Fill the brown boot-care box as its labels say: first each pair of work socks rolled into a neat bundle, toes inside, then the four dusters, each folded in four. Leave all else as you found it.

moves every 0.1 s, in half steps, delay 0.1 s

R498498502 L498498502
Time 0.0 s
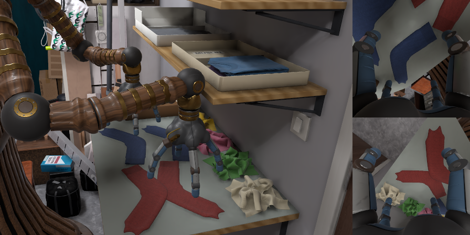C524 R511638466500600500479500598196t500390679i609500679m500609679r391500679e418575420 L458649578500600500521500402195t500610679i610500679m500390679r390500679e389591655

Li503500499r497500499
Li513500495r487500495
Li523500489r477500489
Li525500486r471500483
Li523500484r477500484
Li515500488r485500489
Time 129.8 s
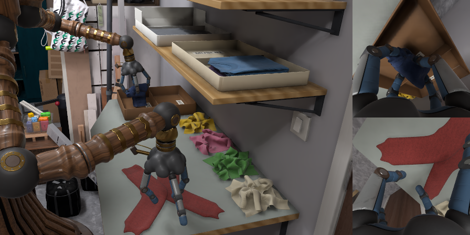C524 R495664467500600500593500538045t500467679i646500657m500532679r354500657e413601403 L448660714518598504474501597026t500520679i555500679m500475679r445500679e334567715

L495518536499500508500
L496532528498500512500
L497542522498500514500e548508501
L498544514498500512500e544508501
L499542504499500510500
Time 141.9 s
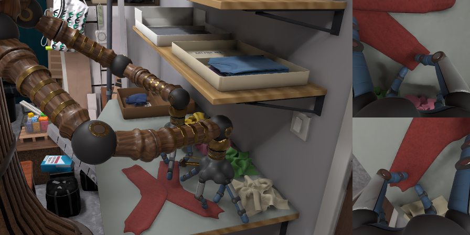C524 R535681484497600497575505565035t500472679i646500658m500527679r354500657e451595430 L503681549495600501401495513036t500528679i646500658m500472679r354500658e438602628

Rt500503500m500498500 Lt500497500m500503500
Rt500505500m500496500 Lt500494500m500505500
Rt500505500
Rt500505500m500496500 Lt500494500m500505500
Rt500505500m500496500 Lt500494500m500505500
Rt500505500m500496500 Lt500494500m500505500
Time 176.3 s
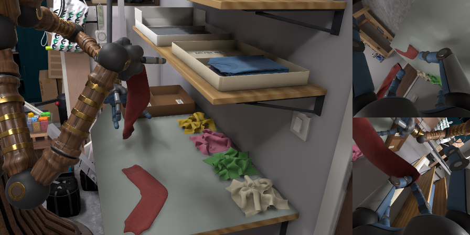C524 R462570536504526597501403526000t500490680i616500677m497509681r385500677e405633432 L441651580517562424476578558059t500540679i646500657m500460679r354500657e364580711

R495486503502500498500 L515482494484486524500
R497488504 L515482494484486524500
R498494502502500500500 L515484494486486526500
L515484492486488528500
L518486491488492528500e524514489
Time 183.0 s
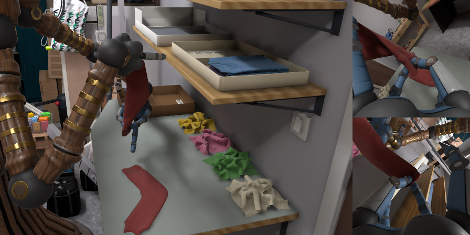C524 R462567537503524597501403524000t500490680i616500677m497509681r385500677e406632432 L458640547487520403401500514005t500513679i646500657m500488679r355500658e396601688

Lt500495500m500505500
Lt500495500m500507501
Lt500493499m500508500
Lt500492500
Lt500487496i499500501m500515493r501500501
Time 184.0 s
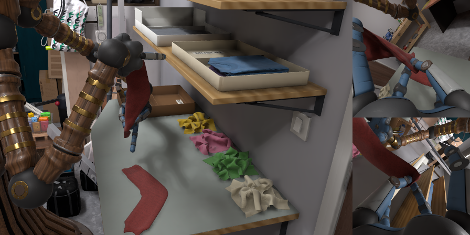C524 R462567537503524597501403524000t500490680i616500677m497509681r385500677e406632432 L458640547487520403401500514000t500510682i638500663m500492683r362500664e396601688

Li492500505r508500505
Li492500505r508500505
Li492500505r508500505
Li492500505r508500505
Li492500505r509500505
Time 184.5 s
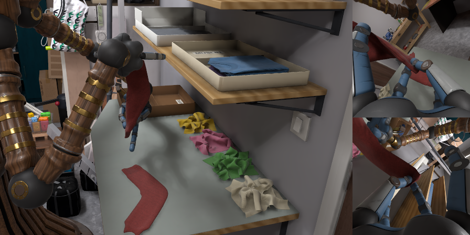C524 R462567537503524597501403524000t500490680i616500677m497509681r385500677e406632432 L458640547487520403401500514000t500510682i627500671m500492683r373500671e396601688

Li491500504r509500504
Li492500504r507500503
hold
Lr502500501
hold
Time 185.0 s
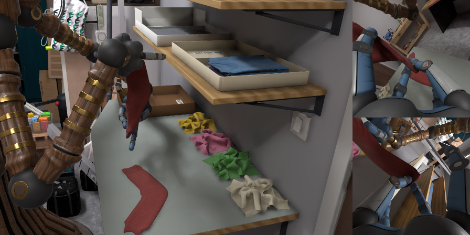C524 R462567537503524597501403524000t500490680i616500677m497509681r385500677e406632432 L458640547487520403401500514000t500510682i617500677m500492683r383500676e396601688

hold
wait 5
Le493516493
Le480536487
Le472546482
Le473546478
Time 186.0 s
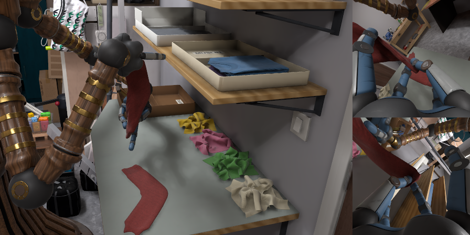C524 R462567537503524597501403524000t500490680i616500677m497509681r385500677e406632432 L458640547487520403401500514000t500510682i616500677m500492683r384500677e394605687

Le473544476
L498500500e472546472
Le472546470
Le474546468
Le475546464
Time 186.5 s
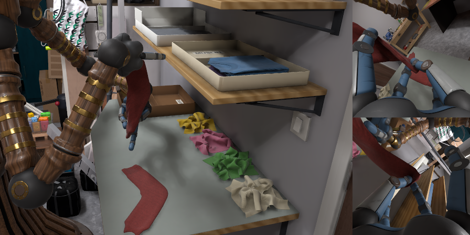C524 R462567537503524597501403524000t500490680i616500677m497509681r385500677e406632432 L458640547487520403401500514000t500510682i616500677m500492683r384500677e385617680

Le474544460
Le479536464
hold
hold
hold
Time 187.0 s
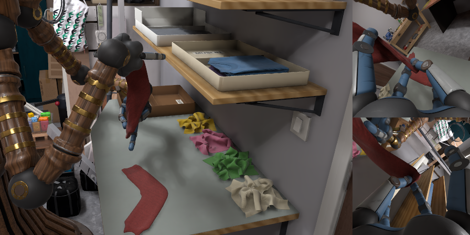C524 R462567537503524597501403524000t500490680i616500677m497509681r385500677e406632432 L458640547487520403401500514000t500510682i616500677m500492683r384500677e379627671

hold
hold
R492502485498500500500 L500498500503500496500
R488504470496502499500 L504498499505502491500
R489506464496504499500 L507496497508502489500
R493508465496502501500e482496483 L505496497509502491500
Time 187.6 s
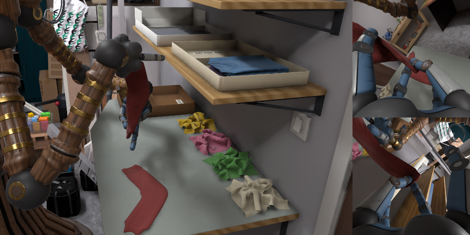C524 R461568533504525597501403525000t500490680i616500677m497509681r385500677e404632431 L458640547487523403401503514000t500510682i616500677m500492683r384500677e380626672

R497508463494502501500 L504498499509502491500
R500510462494502501500 L506496499510502489500
R500512460494502501500 L507496497510504487500
R500514458492502501500 L509498497510504487500
R505518454492504501500 L509498497512502486500
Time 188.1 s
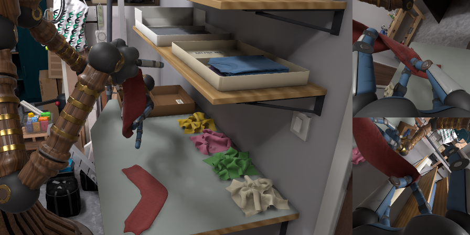C524 R461571522506530595503405530000t500490680i616500677m497509681r385500677e398632428 L461639546487533406402512518000t500510682i616500677m500492683r384500677e386622674

R507520451492504501500 L509496497513502484500
R508524449492504501500e480492483 L510496498513504482500
R512528447490504502500e480492483 L511498496513504482500
R516532446490506502500e484494487 L513498496515502480500
R519534444490506502500e483496489 L513498496515504478500
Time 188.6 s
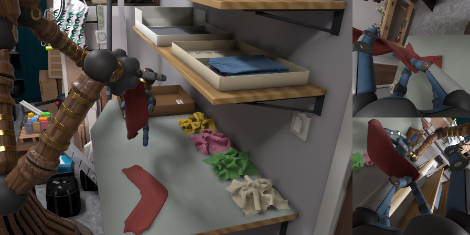C524 R464578508510537592506407537000t500490680i616500677m497509681r385500677e392631425 L464640545490546412406524523000t500510682i616500677m500492683r384500677e394615677

R519538444488506502500e485496490 L513496496515504478500
R522542445488506502500e487496490 L513498496516504476500
R526548447488506502500e489496492 L511500496514504476500
R526550449488506502500e491496493 L513500496514502476500
R528552452488506500500e493498495 L513500496516502474500
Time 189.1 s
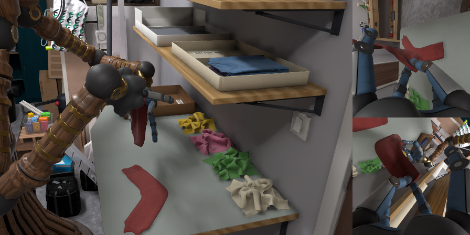C524 R471590492514546588510411545000t500490680i616500677m497509681r385500677e387631423 L469640544498560420414540532000t500510682i616500677m500492683r384500677e401607679

R529554452488506500500 L513500496516504474500
R531556456486506502500 L511500496514504476500
R530558460486508502500 L511502496512504475500
R530558464488508502500 L511502496512502475500
R527558468488506502500e498498498 L509502495512502475500e514486498
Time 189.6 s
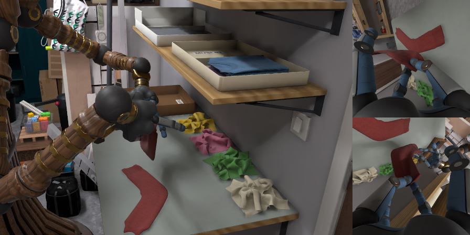C524 R480607478518555581514417554000t500490680i616500677m498509681r385500677e385632423 L474641542511569428427555541000t500510682i616500677m500492683r384500677e407602679

R527556470488506500500e499498496 L510502498512502475500
R527554472490506500500 L510502498510502477500m500551461
R524552477490506502500 L507504497507502481500
R521550481490506500500 L507504497507502481500
R520548485492504501500 L506504499507502481500
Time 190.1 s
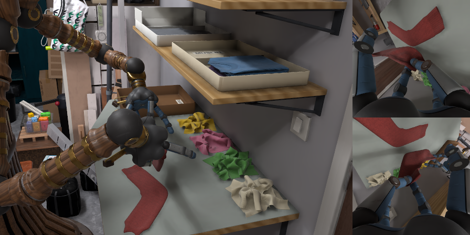C524 R488623469520563575519422560000t500489680i616500677m498509681r385500677e384633424 L477642541525572435441565549000t500510681i616500677m500492683r384500677e410600678

R518544487492504501500 L506502499507502483500
R516540488492504501500e500498500 L506502499506502485500
R514538490492504501500e500498500 L504502499506502487500t500465475
R513536494494504501500e501502504 L502502498504502488500
R511534496494504501500e501504504 L502502498504500488500
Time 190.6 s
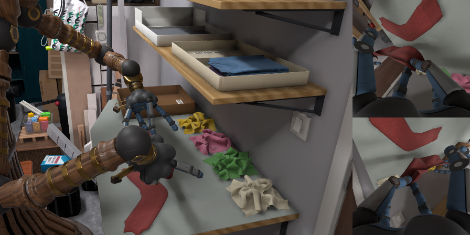C524 R493635465522567571521426564000t500489680i616500677m498509681r385500677e384634426 L480643540534571439452569554000t500510681i616500677m500493683r384500677e410601677

R511530496494504499500 L504502501504500488500
R509526495494504499500 L502500500504502488500
R504516499 L500498500
L498500500500500498500
L498500502
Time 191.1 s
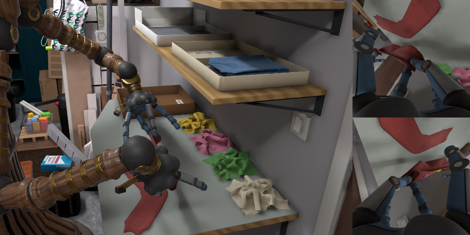C524 R497645463524571567524429566000t500489681i616500677m498509681r385500677e384635427 L482644540541569441460572557000t500510681i616500677m500493683r384500677e409603676

hold
hold
hold
hold
L497498504
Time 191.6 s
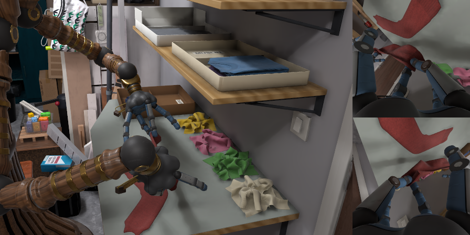C524 R497645463524571567524429567000t500489681i616500677m498509681r385500677e384635427 L482644540541569441460572557000t500510681i616500677m500493683r384500677e409603676

hold
hold
hold
hold
R507500507 L508500503
R516502513 L517502507
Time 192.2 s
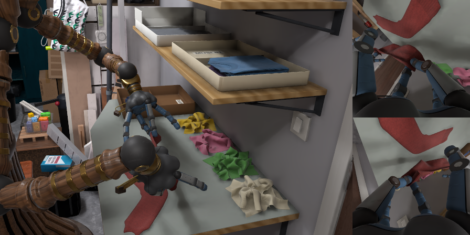C524 R497645463524571567524429567000t500489681i616500677m498509681r385500677e384635427 L482644540541569441460572557000t500510681i616500677m500493683r384500677e409603676

R522504515 L521506507
R524506516 L523508506
R520510517 L521510505e512490498
R516514517 L519514507
R514516514 L515516506
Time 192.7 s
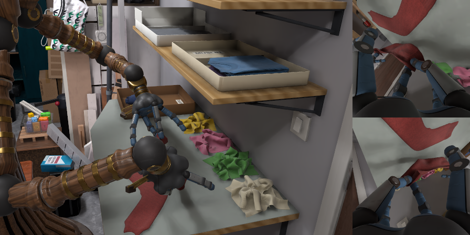C524 R504647468523571567524429567000t500489681i616500677m498509681r385500677e389634427 L489647541541569441460572557000t500510681i616500677m500493683r384500677e411602675

R512518514 L514518504
R508520513 L510520503
R504520511 L506520503
R501512506 L502510502
hold
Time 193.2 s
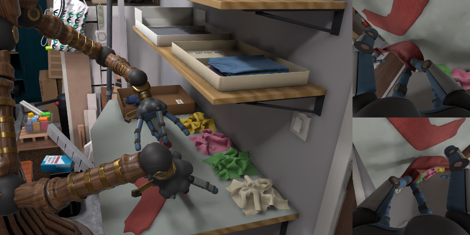C524 R507653471524571567524429567000t500489680i616500677m498509681r385500677e391635429 L492653542541569441460572557000t500510681i616500677m500493683r384500677e412603674

hold
hold
hold
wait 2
Re504490486
R498496502e501478470
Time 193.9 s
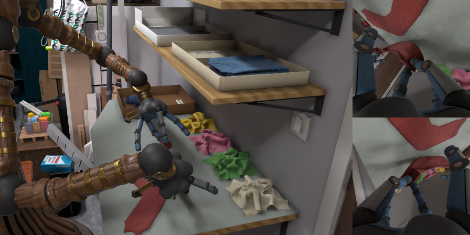C524 R507653471524571567524429567000t500489680i616500677m498509681r385500677e391635430 L492653542541569441460572557000t500510681i616500677m500493683r384500677e411603674

Re498470457
Re497466453
Re495454437 L498500502
Re498456445
Re501460454
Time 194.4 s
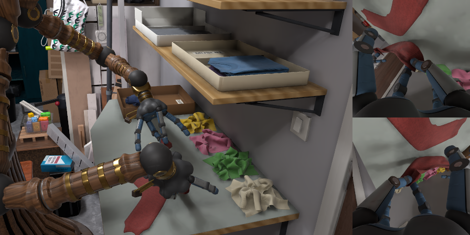C524 R507653471524571566524430567000t500489680i616500677m498509681r385500677e389628419 L492653542541569441460572557000t500510681i616500677m500493683r384500677e411603674

R498498500e503458454
Re503456456
Re505452456
Re506450458
Re508450461
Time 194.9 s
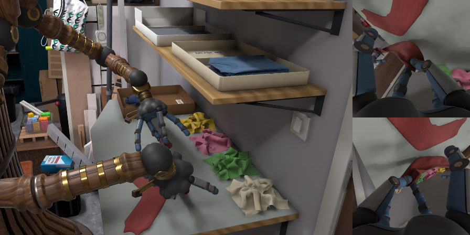C524 R507653471524571566524429567000t500489680i616500677m498509681r385500677e388616406 L492653542541569441460572557000t500510681i616500677m500493683r384500677e411603674

Re510450463
Re514448464
Re512456472
hold
hold
